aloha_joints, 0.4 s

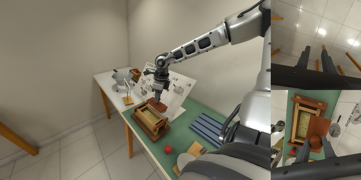R joints -23 131 4 112 -59 57 -8, 378 -366 181, 0 0 -100, 52 -85 0, 31. L joints 108 71 -82 95 99 -114 34, 400 400 316, 0 0 -100, -14 99 0, 30. Torso joints 474. Base. Head -33 34. Camera 114 -48 504, 70 -45 -56, -54 -84 0
[1.882, 1.246, -1.426, 1.667, 1.722, -1.998, 0.596, 0.27, -0.399, 2.289, 0.065, 1.963, -1.034, 0.992, -0.146, 0.28, 0.474, 0.000, 0.000, 0.000, -0.573, 0.594]

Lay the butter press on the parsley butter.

[1.884, 1.244, -1.425, 1.666, 1.723, -2.002, 0.597, 0.27, -0.505, 2.319, 0.160, 2.035, -1.100, 0.925, 0.014, 0.00, 0.473, 0.000, 0.000, 0.000, -0.573, 0.594]
